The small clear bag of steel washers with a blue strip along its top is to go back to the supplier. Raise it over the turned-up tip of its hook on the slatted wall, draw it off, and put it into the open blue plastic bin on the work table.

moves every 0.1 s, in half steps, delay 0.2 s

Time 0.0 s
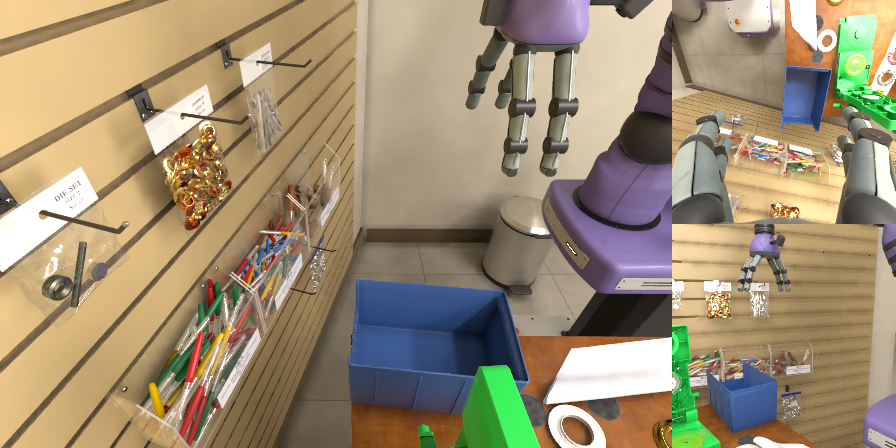C542 R547550345500600500498500400126t518426647i518574647m482574647r482426647e617502387

hold
R499508508498504501500t500503501i500496501m500496501r500504501
R497522521494510502500t500507502i500489503m500489503r500511503
R494540536490520503500t500505500i500496500m500496500r500504500
R491556552487528506500t500505501i500492502m500492502r500508502
R489570561485532507500t500513502i500480503m500480503r500520503
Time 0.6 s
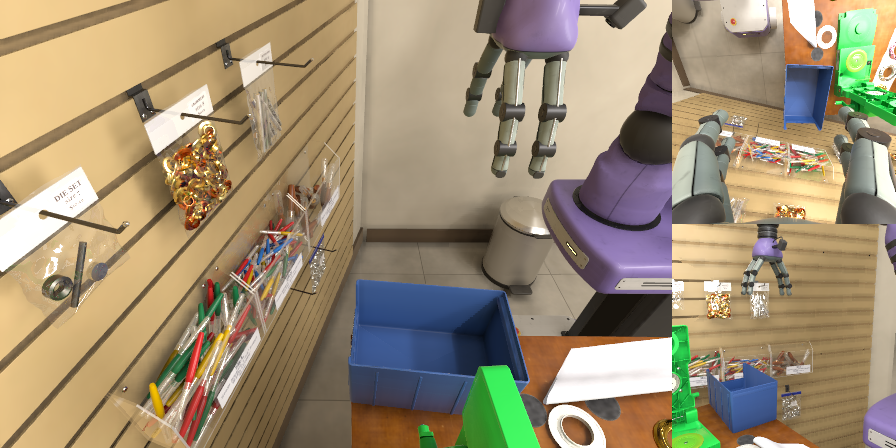C542 R546554348499600497493497400121t518431648i518568648m482568648r482433648e619501389

R488576567484536508500t500501499i500499498m500499498r500501498
R488578570482538510500t500502498
R490576569482538510500i500507496m500507496r500493496
R490576569482536507500t500507499i500500498m500500498r500500498
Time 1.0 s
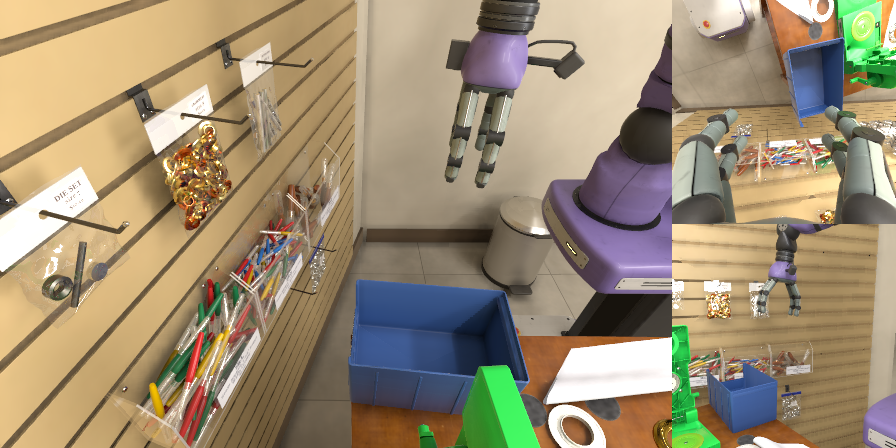C542 R544570361491599487468484406103t518438648i518557649m482557649r482443649e626497397

R487578568482536507500t500505500i500496500m500496500r500504500
R487578568480536507500t500506500i500495500m500495500r500505500
R490578569478536505500i500494500m500494500r500506500
R488580570478534502500t500508500i500490500m500490500r500510500
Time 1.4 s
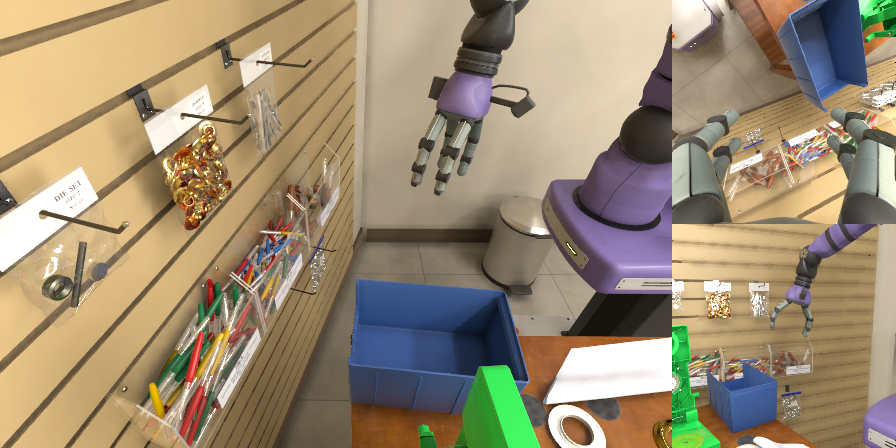C542 R541587376480595477445470422102t518442647i518560647m482560647r482440647e629496402

R487580568477534501500t500507500i500495500m500495500r500505500
R487580568474534501500t500507500i500492500m500492500r500508500
R487578568474532501500t500505500
R488578570474532501500t500505500i500490500m500490500r500510500
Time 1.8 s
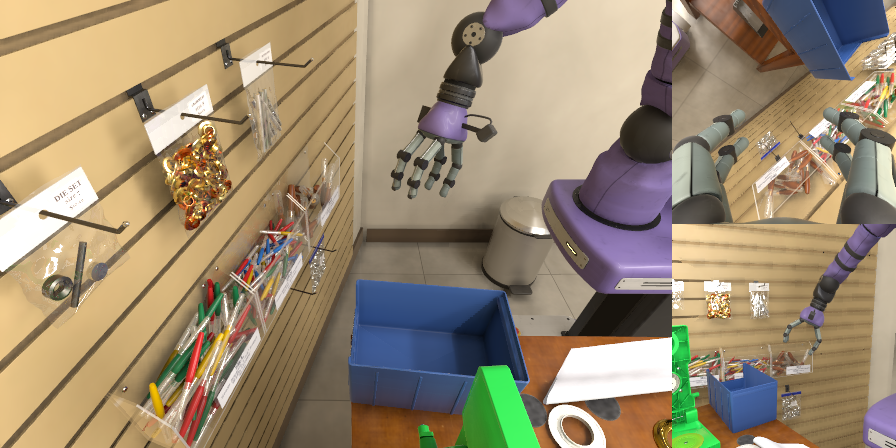C542 R538605391471590467428457446086t518450647i518552647m482552647r482448647e623498405

R488578567473534499500t500506500i500494500m500494500r500506500
R488578567473532499500t500507500i500491500m500491500r500509500e419542544
R487578568473532499500t500506500i500495500m500495500r500505500
R487580568472530497500i500495500m500495500r500505500
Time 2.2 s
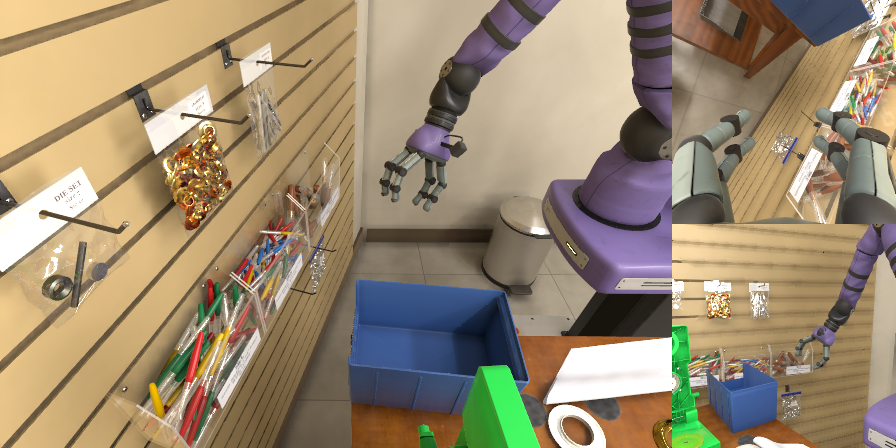C542 R535622406462582457417449476070t518457647i518543646m482543646r482457647e608503413

R487580568471528496500t500504500i500495500m500495500r500505500
R487580568469526494500t500505500i500495500m500495500r500505500
R487578568468526493500t500505500i500495500m500495500r500505500
R487578568467526491500t500505500i500495500m500495500r500505500
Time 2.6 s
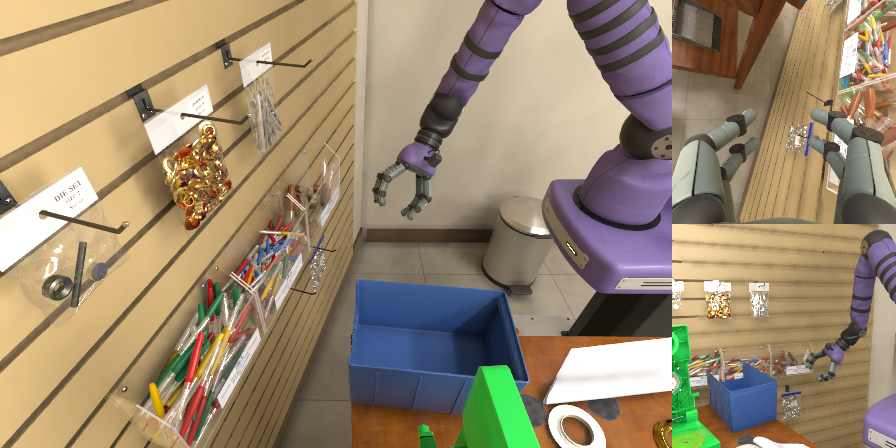C542 R532640421454573449414450506058t518463647i518537647m482537647r482463647e590517426

R487580566465526493500t500508498i500488498m500488498r500512498
R483582564466526494500t500503500i500498500m500498500r500502500
R479582562468524493500t500506499i500492499m500492499r500508499
R468582555467522491500t500500501i500502501m500502501r500498501
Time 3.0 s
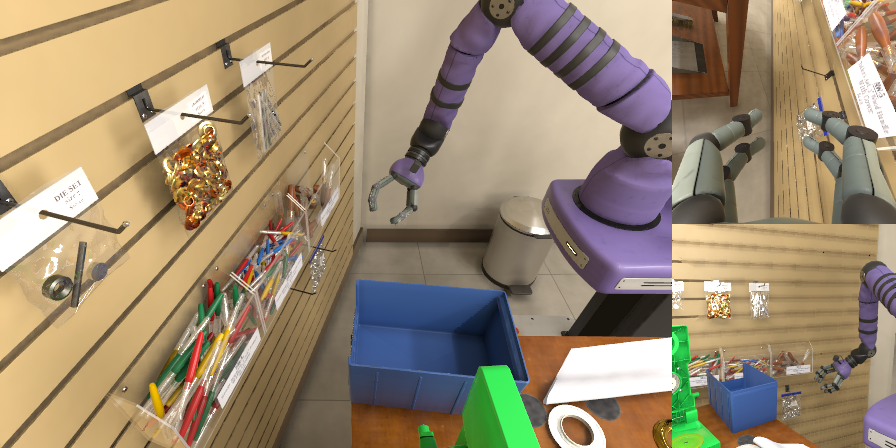C542 R528657436448562441415461535042t518471646i518528646m482528646r482472646e578538445

R457582549467522491500
R444578536468522490500
R433572522470520492500t500499500
R427568512472516492500
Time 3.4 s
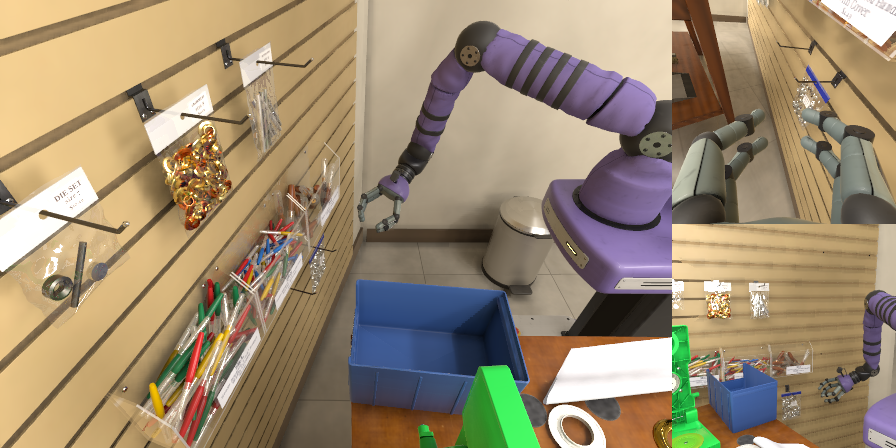C542 R520675447441550436420478556041t518472647i518528646m482528646r482472646e575564460

R427560506476514494500
R439546502481510495500
R456530500486508496500
R474516501493506498500
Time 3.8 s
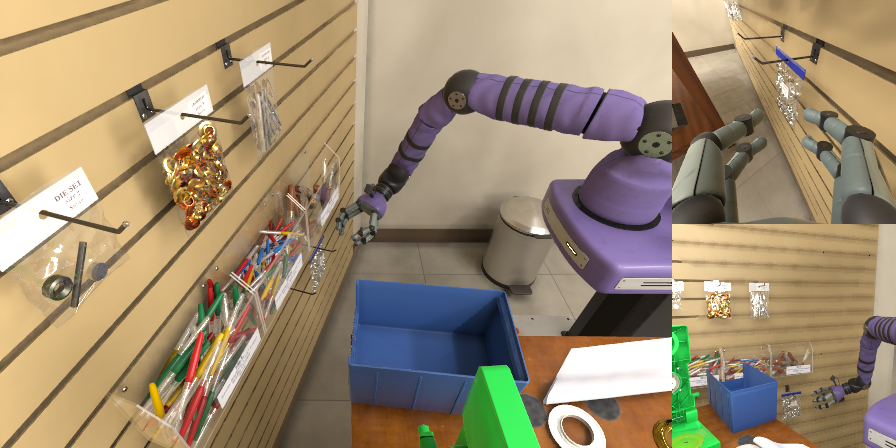C542 R505689450437540433426496567042t518471647i518529647m482529647r482471647e574589463

hold
R497500500
hold
hold
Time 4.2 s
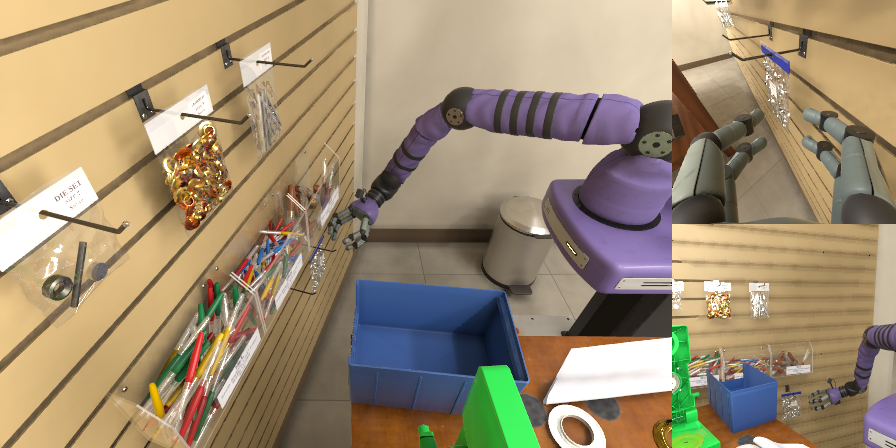C542 R500693450436537433428500569042t518471647i518529647m482529647r482471647e574599462

R489502493e491506486
R473504481
R460510468
R456512463
R463512458
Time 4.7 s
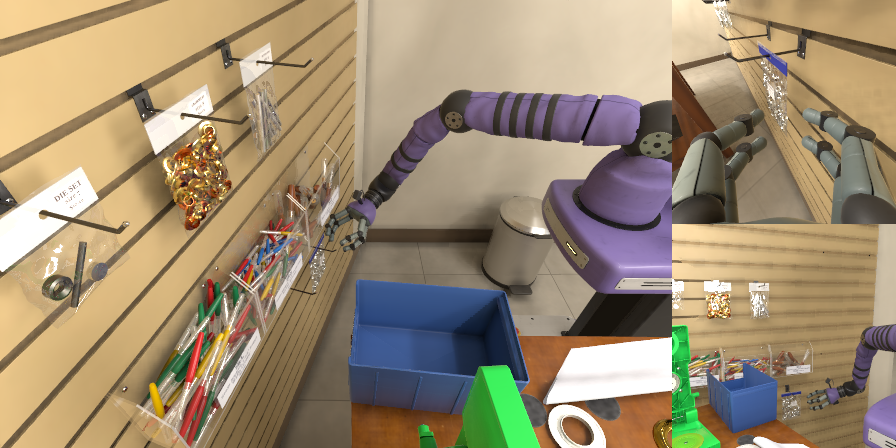C542 R497693448436537433428500569042t518471647i518529647m482529647r482471647e572600460

R473510458t500501500i500499500m500499500r500501500
R482512460t500505500i500495500m500495500r500505500
R487510466
R491506476t500505500i500495500m500495500r500505500
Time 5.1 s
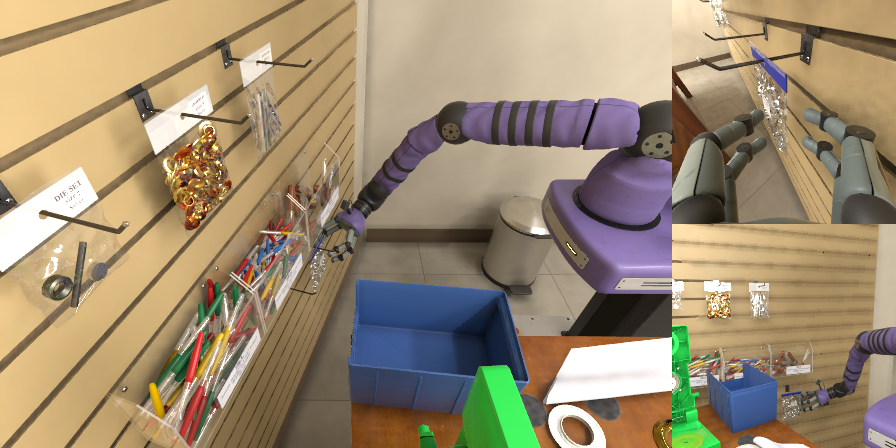C542 R489696439436537433428500569042t518471647i518529647m482529647r482471647e570605454

Rt500502500i500498500m500498500r500502500
Rt500505499i500494499m500494499r500506499
Rt500503500i500498500m500498500r500503500
Rt500505500i500495500m500495500r500505500
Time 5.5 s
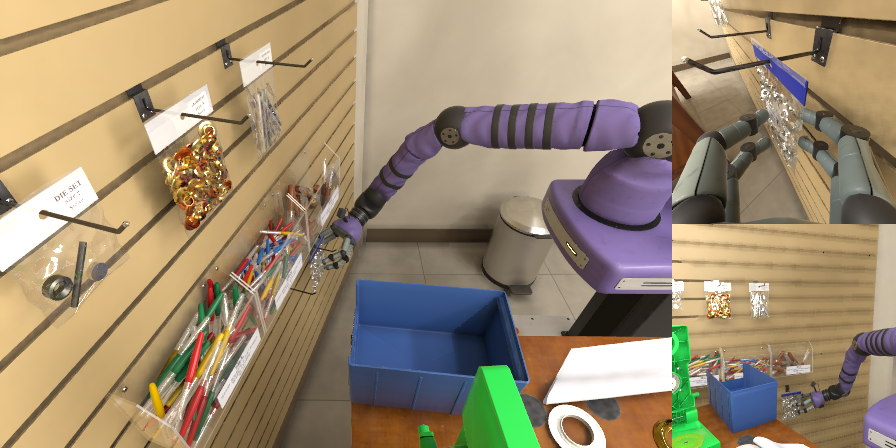C542 R487697434436537433428500570031t518477647i518524647m482524647r482476647e569606452

Rt500504500i500496500m500496500r500504500
R502498499t500505500i500496500m500496500r500504500
Rt500505500i500496500m500495500r500504500
Rt500504500i500496500m500496500r500504500
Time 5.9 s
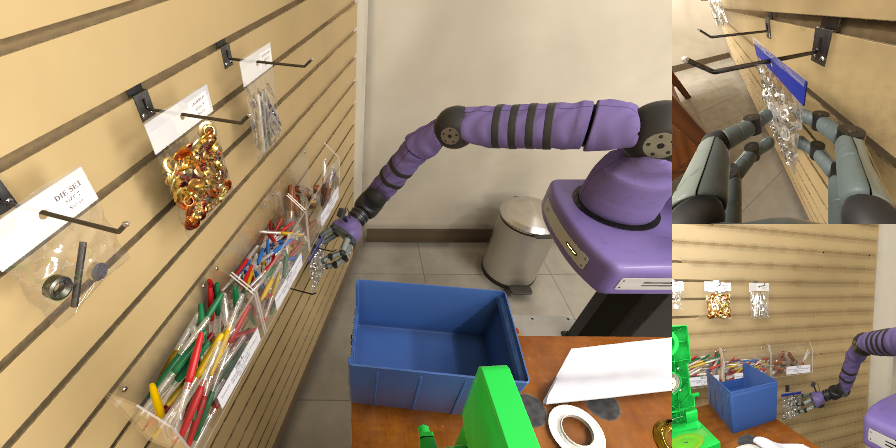C542 R487697434435537433428500570022t518482646i518519646m482519646r482481646e569606452

Rt500504500i500496500m500496500r500504500
Rt500504500i500496500m500495500r500504500
Rt500504500i500496500r500504500
Rt500505500i500495500m500495500r500505500
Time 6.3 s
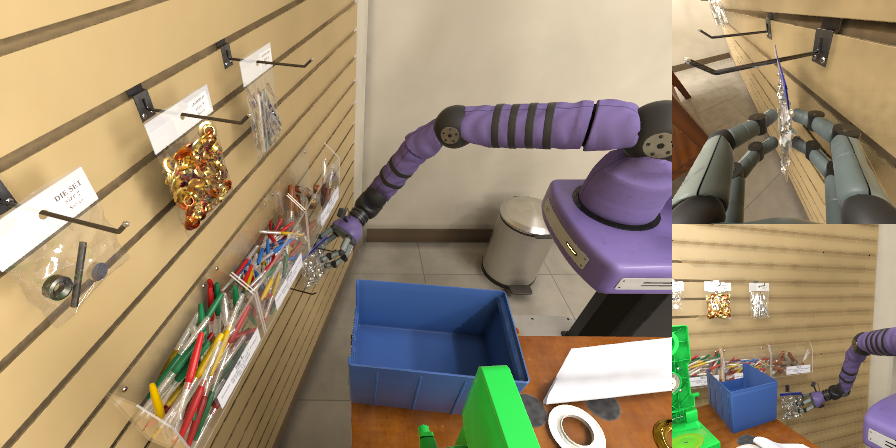C542 R487697434435537433428500570012t518487646i518515646m482515646r482486646e568605452

Rt500505500i500495500m500495500r500505500
Rt500505500i500495500m500495500r500505500
Rt500506500i500494500m500494500r500505500
Rt500507499i500493499m500494499r500506499
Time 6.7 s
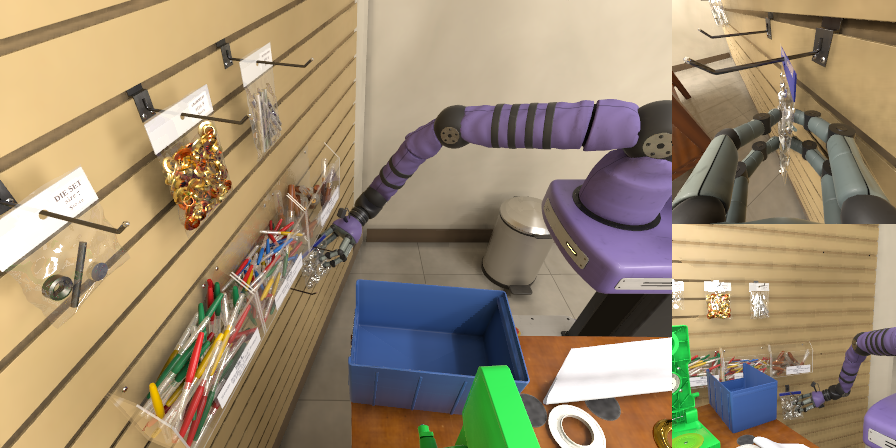C542 R487697434436537433428500570004t518491647i518512647m482511647r482490647e568605452

Rt500507499i500492499m500493499r500507499
Rt500504499i500496499m500492499r500508499
Rt500506498i500493497m500494498r500505498
Rt500512494i500484493m500485493r500514493
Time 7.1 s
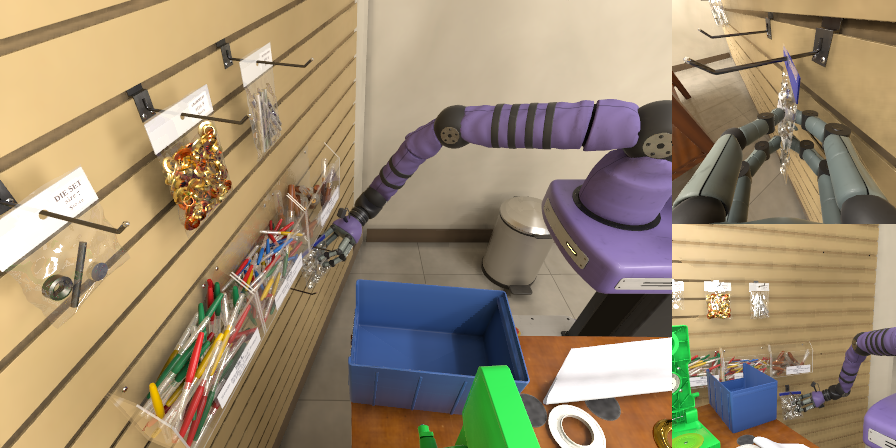C542 R487697434436537433428500570001t518494648i518511649m482509648r482491648e568605452

Rt500517492i500477489m500477488r500521489
Rt500520490i500473487m500474486r500525487
hold
R504498499
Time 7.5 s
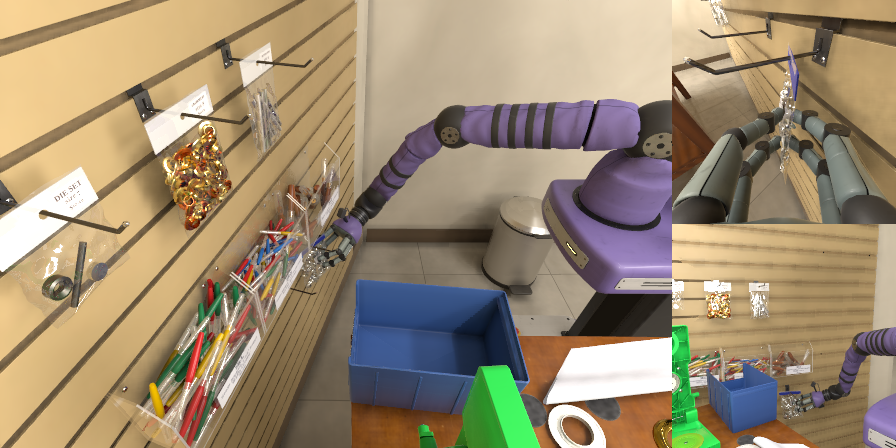C542 R487697434436537433428500570000t519494649i518510648m482509649r482492648e568605452

R515492496
R525488492501500502500i500473486
R531490490
R535494489
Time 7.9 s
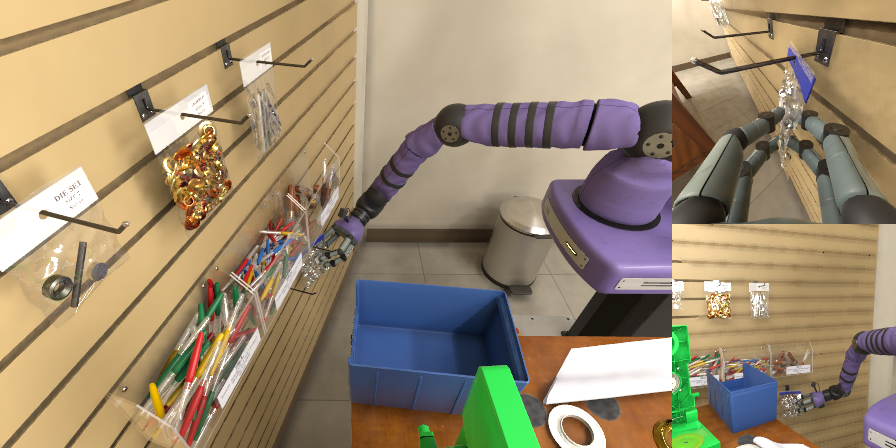C542 R488697433435537433428500570000t520494649i518510649m482509649r482492648e568604452

R537496488
R537496488
R537498488
R531494490e500482503
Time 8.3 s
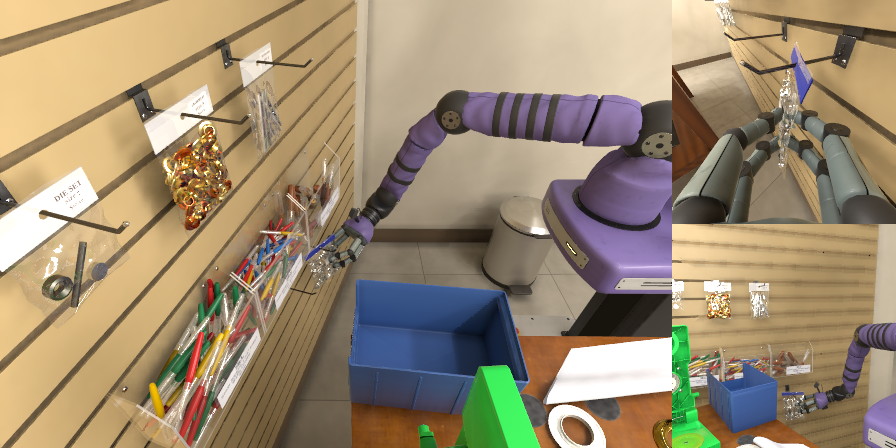C542 R496695431435537434428499570000t519494649i518510648m482508648r482492648e569597455

R526490491e497478497
R521488491e500482503
R518486493e500484503
R523486494i500474487e498478504
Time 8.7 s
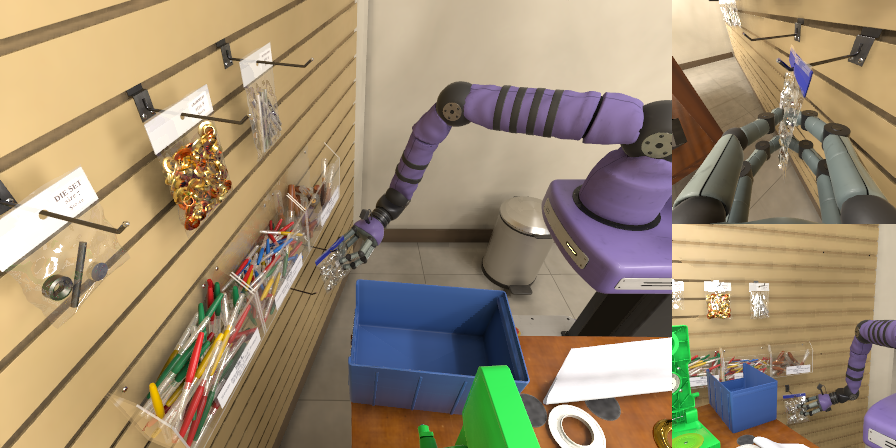C542 R503694429435538434428499570000t518494649i518510648m482508648r482492648e569593456

R528482490m500477488e504474507
R537484488
R543482485
R543482485
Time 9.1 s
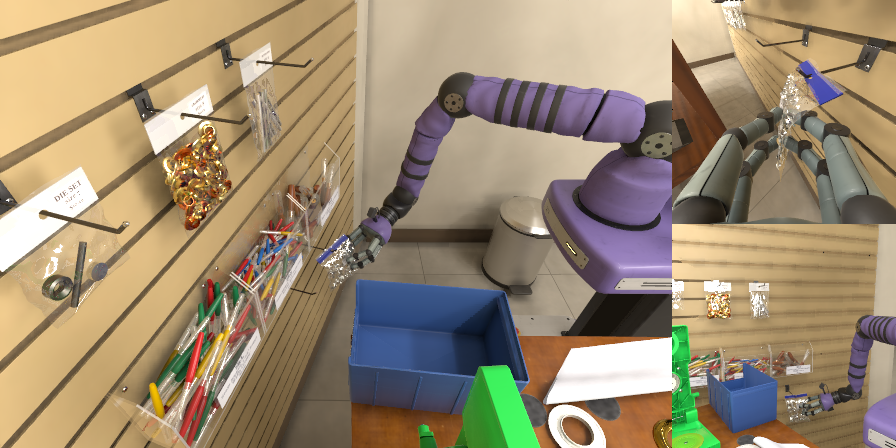C542 R508691427435538434428499570000t519493649i518509648m482506647r482489649e569588457

R538484489r500528485
R526490491
R512494495
hold
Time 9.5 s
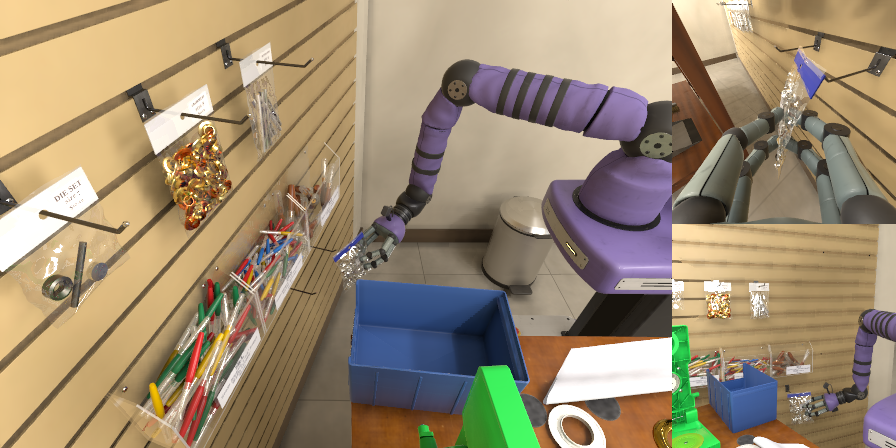C542 R517687424435538434428499570000t519494649i518510648m482505646r482489650e571582459

R500500500
Rm500481491
hold
hold
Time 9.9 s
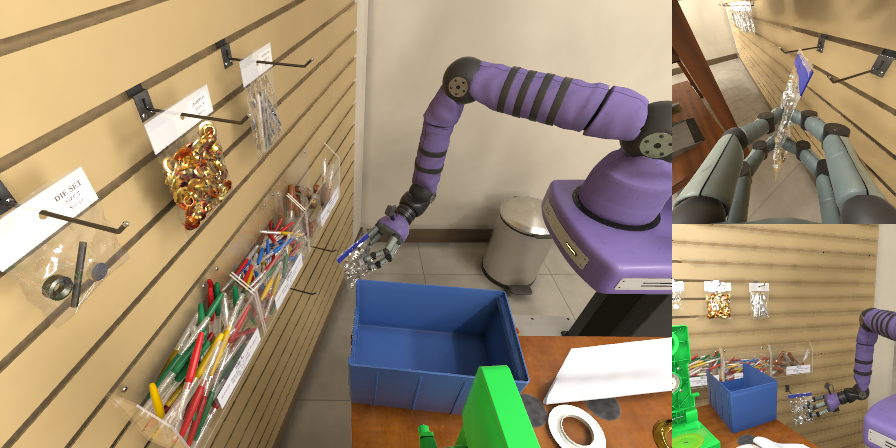C542 R518687423435537434428499570000t519493649i518509647m482503645r482487650e571581459

hold
Ri500477489
hold
hold
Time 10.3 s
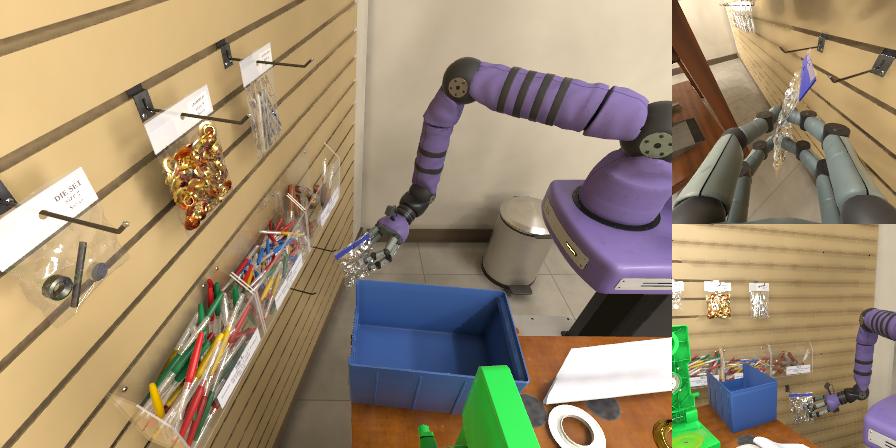C542 R518687423435537434428499570000t520491650i518507646m482503645r482487650e571581459

hold
hold
hold
hold
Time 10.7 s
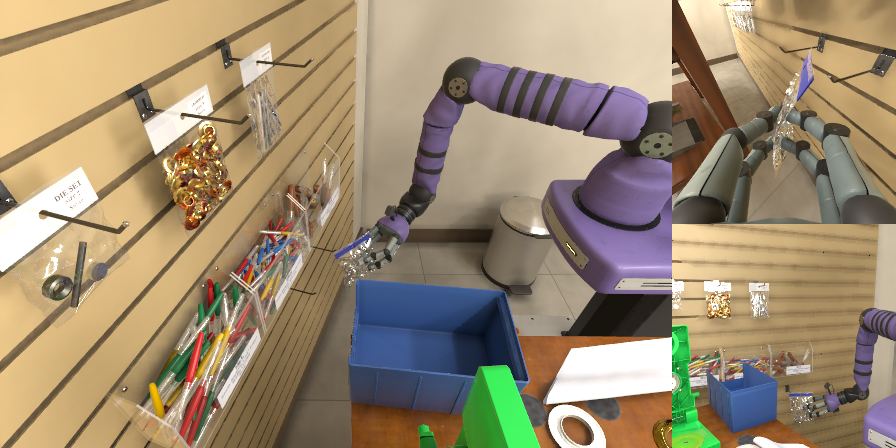C542 R518687423435537434428499570000t521491650i518508646m482502645r482487650e571581459

hold
hold
hold
hold
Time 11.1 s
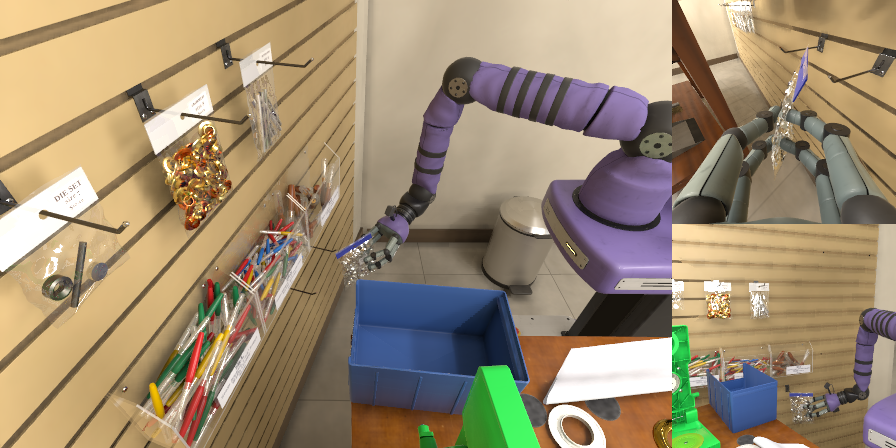C542 R518687423435537434428499570000t521491650i518507646m482501644r482486651e571581459

hold
hold
hold
hold
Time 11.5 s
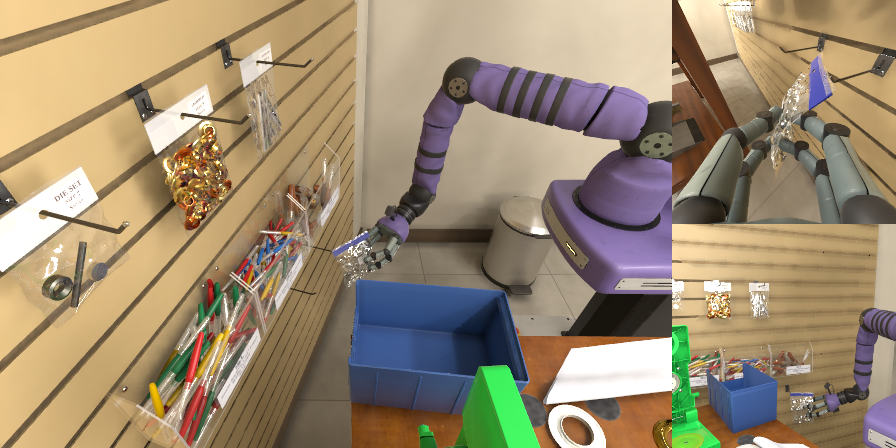C542 R518687423435537434428499570000t521492650i518508647m482500643r482485651e571581459

hold
hold
Rm500488496
hold
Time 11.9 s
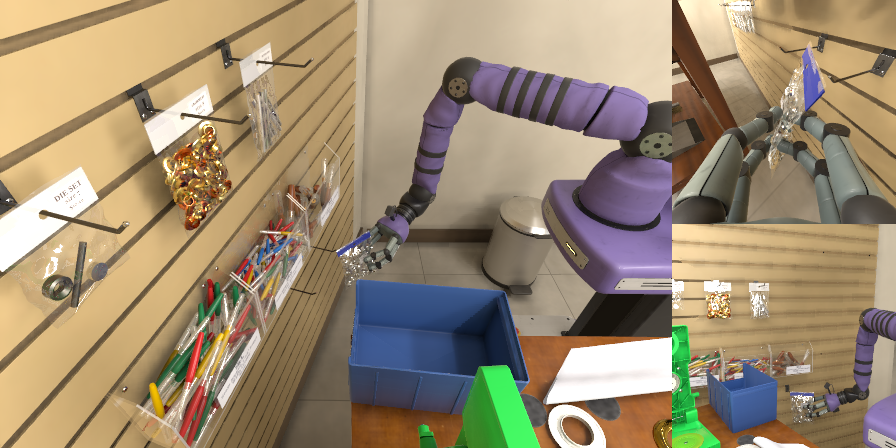C542 R518687423435537434428499570000t520492650i518508647m482497641r482484651e571581459

hold
hold
hold
hold
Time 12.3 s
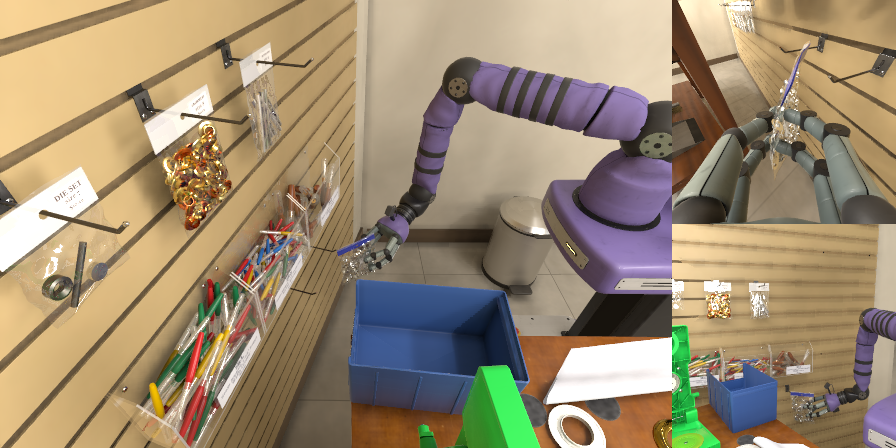C542 R518687423435537434428499570000t521491650i518507646m482496641r482483652e571581459

hold
hold
R503480495507496502500
R507458486518492506500
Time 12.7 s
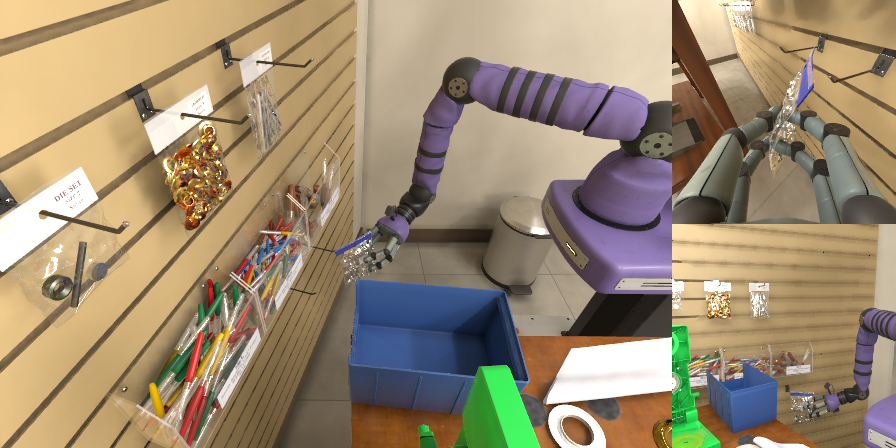C542 R518687423435537434428499570000t521492650i518508647m482495640r482483652e571581459

R511434475526486509500
R511416470534482513500
R512402464538480515500e505370434
R513398463541476515500e517370426
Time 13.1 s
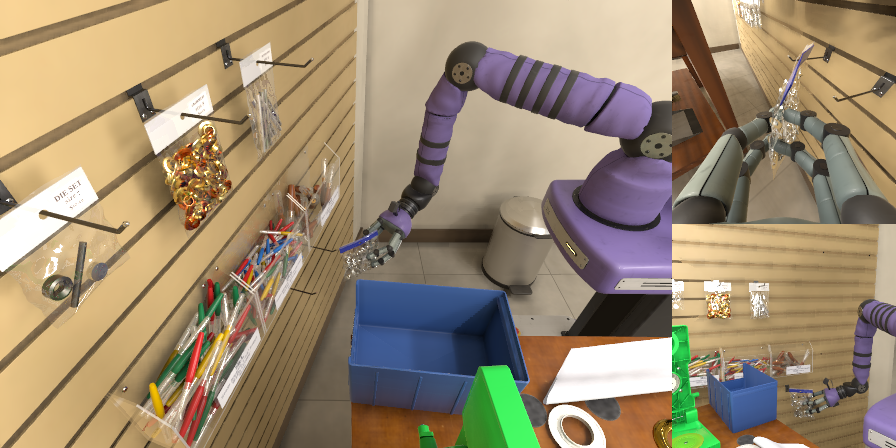C542 R520679420438543435424488564000t519491650i518507646m482495640r482483652e570570455

R513398463540472514500
R515398464536470512500r500535482
R513398463536468512500
R513398463535468510500
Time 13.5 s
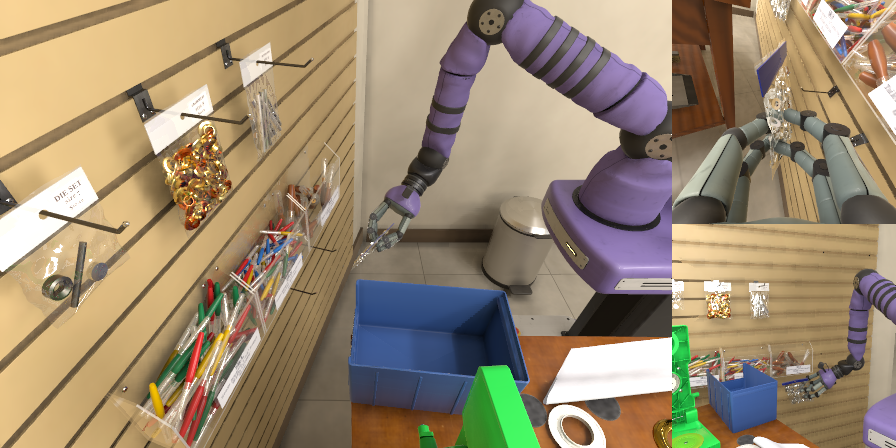C542 R523657413443555439418462543000t518491650i518507647m482494640r482483652e574541441

R513398463535468510500
R512398464535466510500
R512398461535466510500m500492498
R511400460535466510500
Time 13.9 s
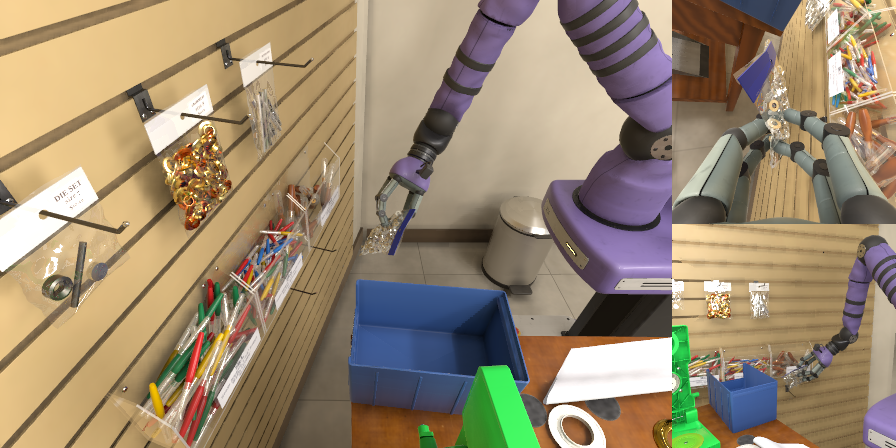C542 R526635405452567443415448510000t518492650i518508647m482494639r482482652e589518425

R513402456535464510500
R509404451535462510500
R508410444535462507500
R507416437535462507500
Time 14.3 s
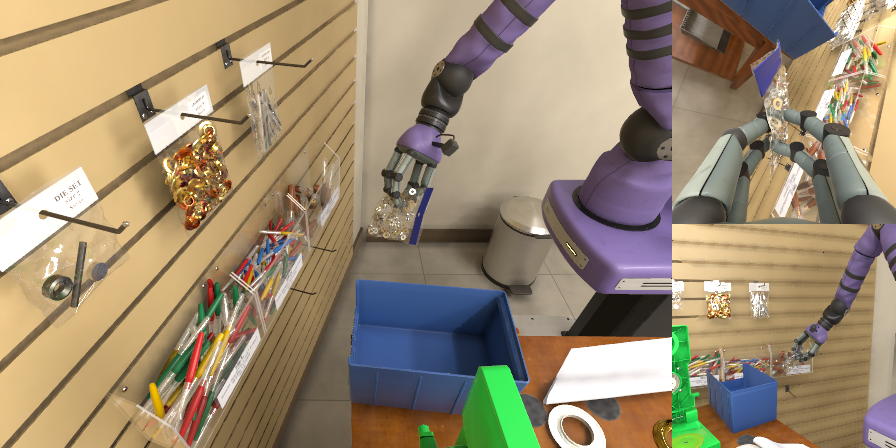C542 R529613396460578451422444473000t519491650i518507647m482493639r482482652e608503413

R504428427532460507500
R500438419531458506500
R495454410531458503500
R492468400530458501500
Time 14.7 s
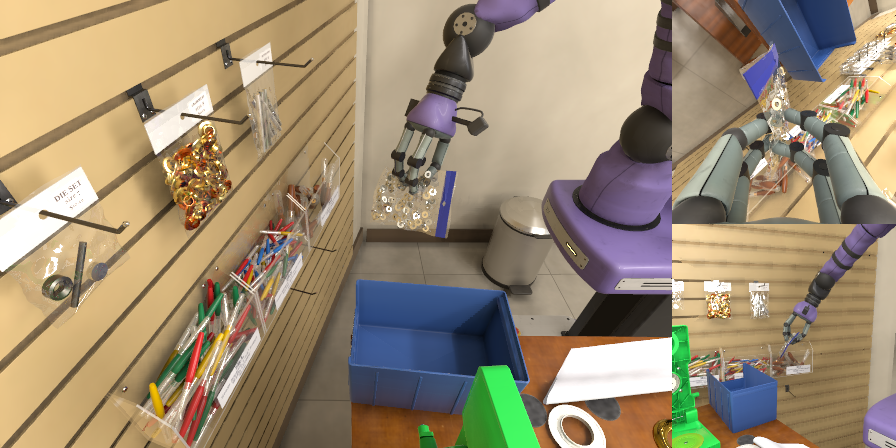C542 R531595382468587462439451438000t519492650i518508647m482493638r482482652e622498405

R491480393527460501500
R494488393524462501500
R501496392518466500500
R505504394514470498500
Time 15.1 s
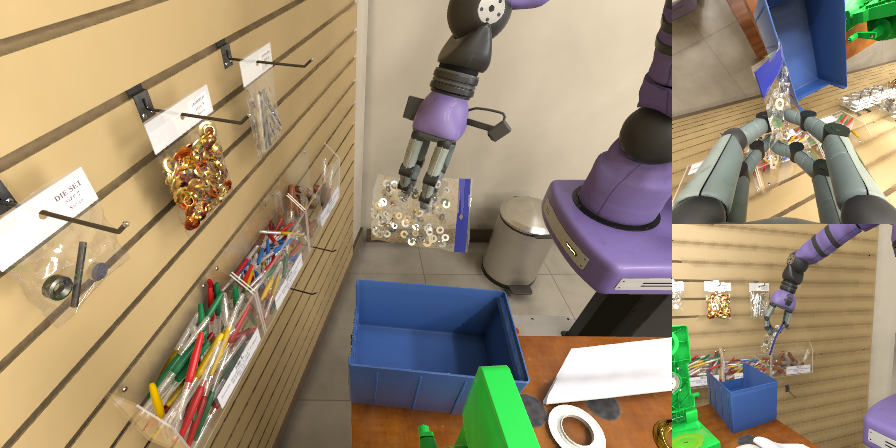C542 R529588361477594474463467413000t519491650i518507646m482493638r482482652e619499398

R510510400512476498500t499523488
R511514410510482499500e476522447
R510512431507486499500
R507508455504490499500
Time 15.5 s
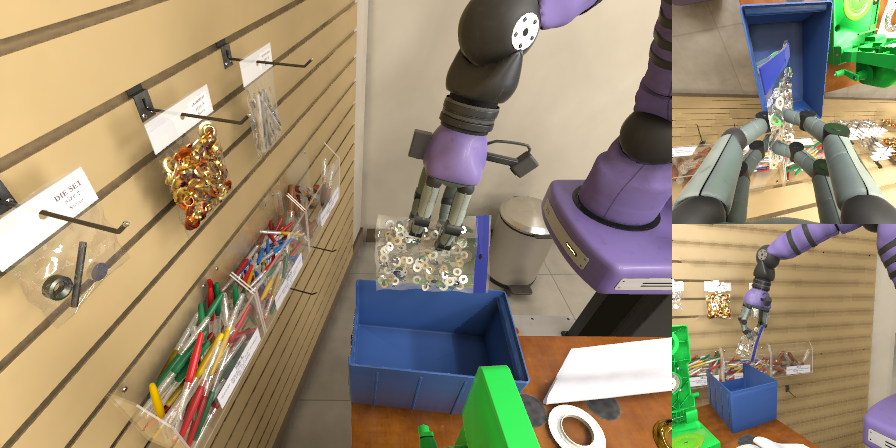C542 R530588338483597481484479404000t520490650i518506646m482493638r482482652e611504387

R503504482
hold
hold
Ri500480492
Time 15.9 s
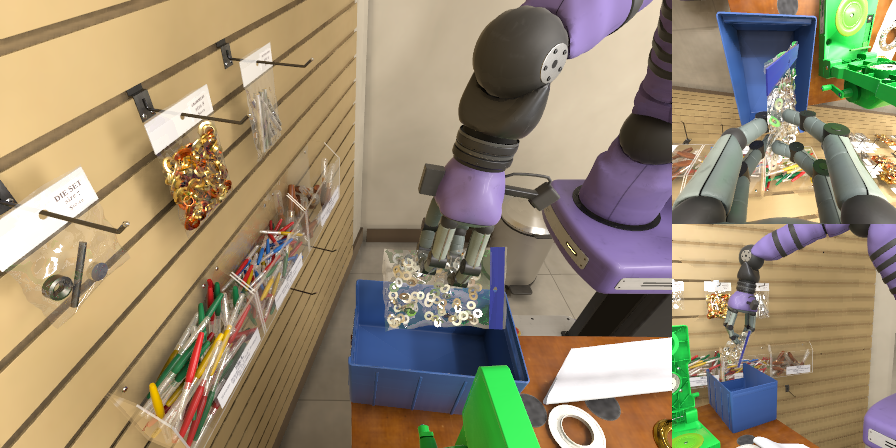C542 R531590327485598484491483402000t520490650i518506646m482493638r482482652e608507381

hold
hold
Ri500480491
hold
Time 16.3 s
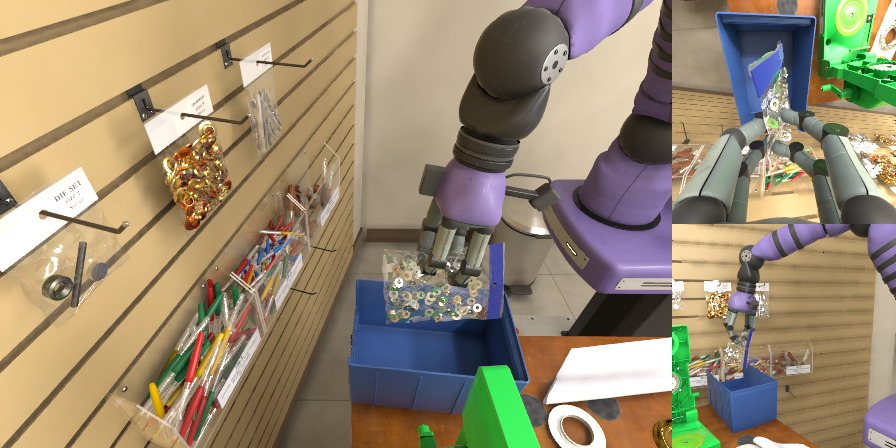C542 R532590327485598484491483402000t519489651i518505645m482493638r482482652e609507381

hold
hold
R500502500
R500514497
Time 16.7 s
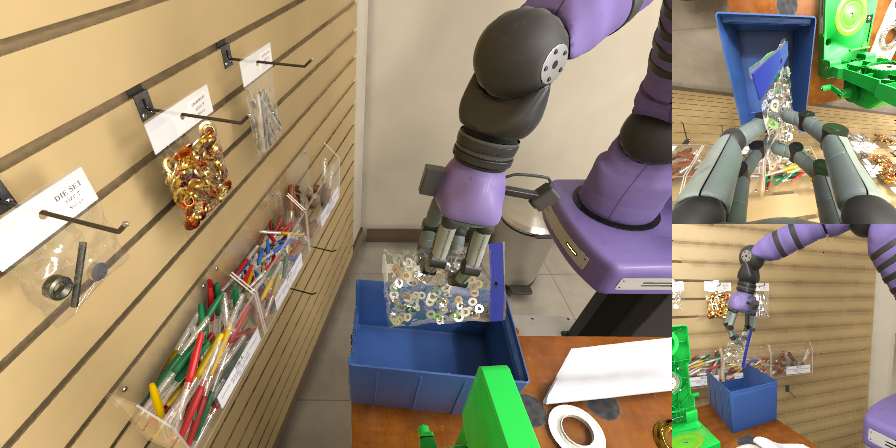C542 R532590327485598484491483402000t519489651i518505645m482492637r482482652e609507381

R501530494
R501552492
R499568490
R500576487
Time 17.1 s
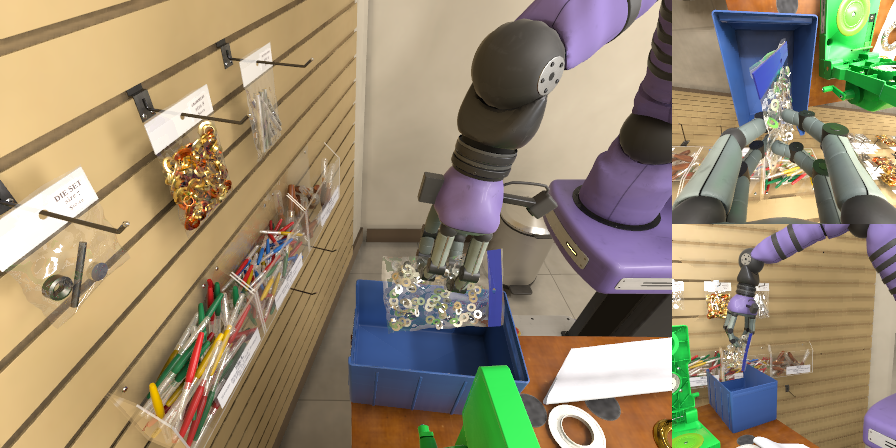C542 R532594327485598484491483402000t519489651i518505646m482492638r482482652e608508380

R500576487
R500576487
R498574488
R501568494
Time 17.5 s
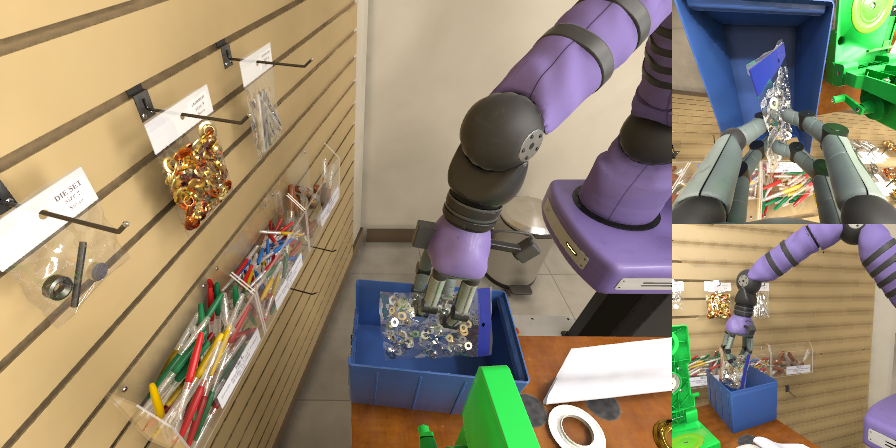C542 R531610324485598484491483402000t519489651i518505646m482493638r482482652e603512376

R501558502
R501544507
R501534510
R502526512
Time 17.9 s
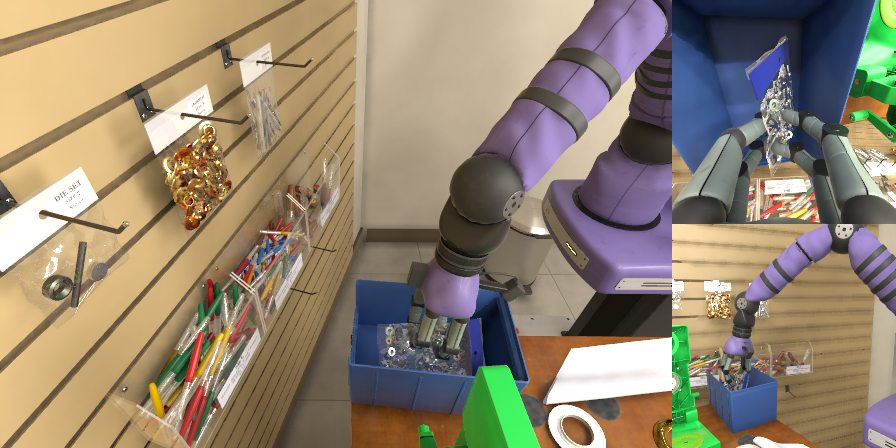C542 R531625323485598484491483402000t519490650i518505646m482492638r482482652e597518372

R503522510
R501512504
hold
R500500500
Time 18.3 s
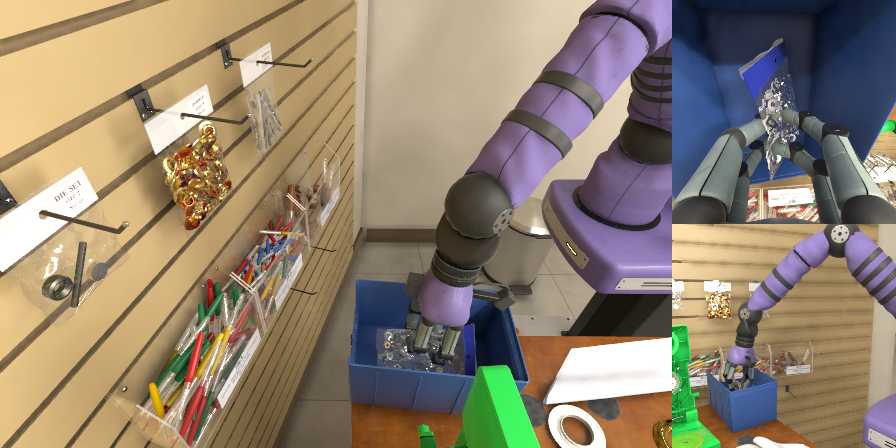C542 R531632325485598484491483402000t518490650i518505646m482492638r482482652e595519372

Ri500478489
R501500502501500502500
hold
R500498500500500500500t499521489i500480490m500495501r500534483
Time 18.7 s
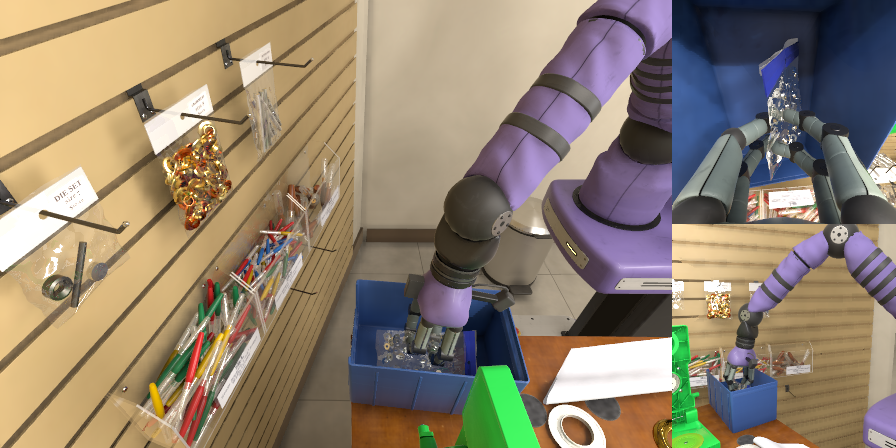C542 R531632325485598484491483402000t519491650i518506646m482492638r482482652e595520372

Rt499510493i500492496m500507505r500522489
Rt499495496i500509500m500522508r500505493
Rt499488497i500517501m500529509r500496495
Rt500486499i500519502m500529508r500493496
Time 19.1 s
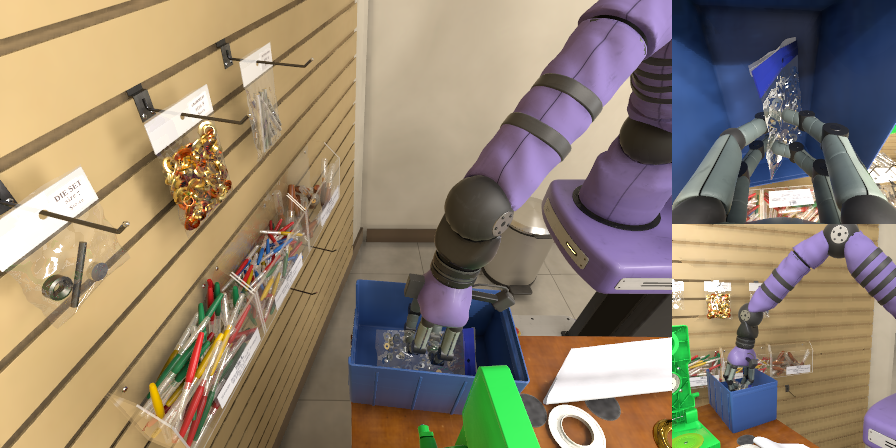C542 R531632325484598484491483402000t519490650i518505646m482493638r482482652e595519372

Rt500490500i500513501
Rt500497500i500505500m500506500r500496500
hold
R501492502t500501500i500499500m500498499
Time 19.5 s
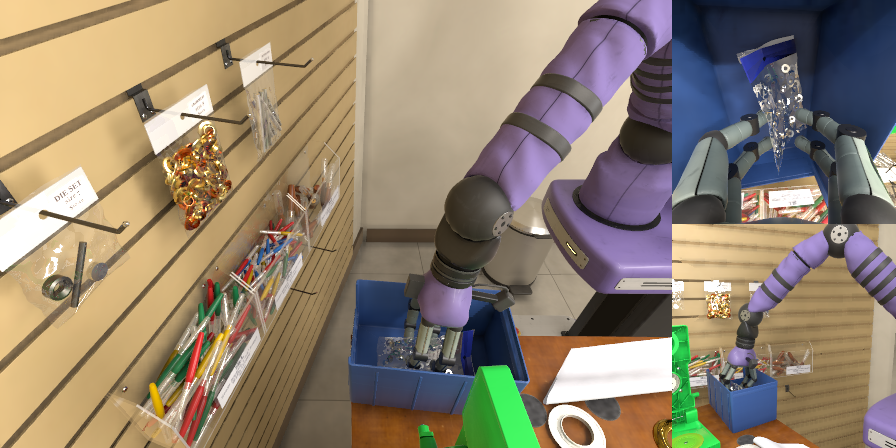C542 R531632325484598484491483402029t518477647i518522647m482523647r482478646e595519372

R504476502m500499500
R505460503
R505452506
R505440506t500499500i500501500m500501500r500499500e529474513
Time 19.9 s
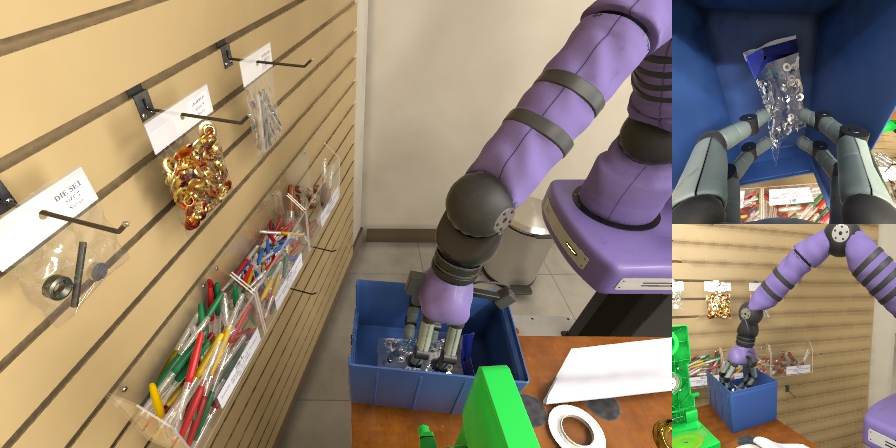C542 R532630325484597484491483402030t518477647i518523646m482523646r482477647e596518373

R509424508e537470516
R515412511t500496500i500505500m500504500r500496500
R521408516t500491500i500510500m500510500r500491500
R528410521t500496500i500504500m500504500r500496500
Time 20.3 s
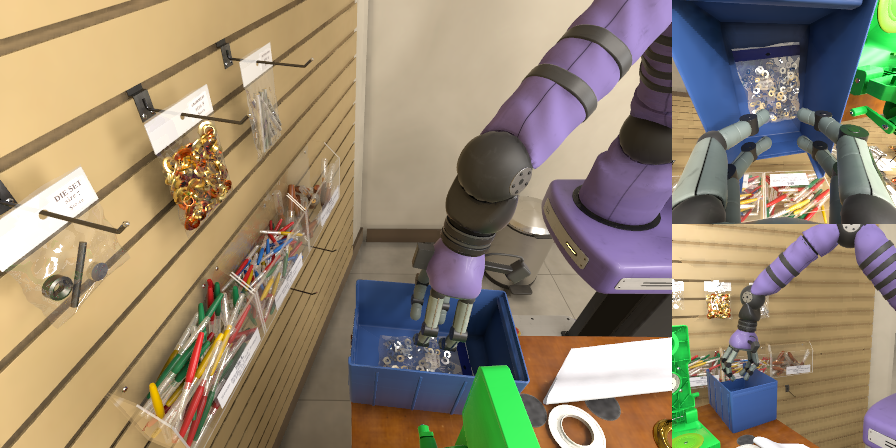C542 R533617327484597484491483402030t518476647i518523647m482523647r482476647e602512376

R533420524t500494500i500507500m500507500r500493500
R532434523t500497500i500503500m500503500r500497500
R524454516t500492500i500508500m500508500r500492500
R513472510t500488500i500512500m500512500r500488500
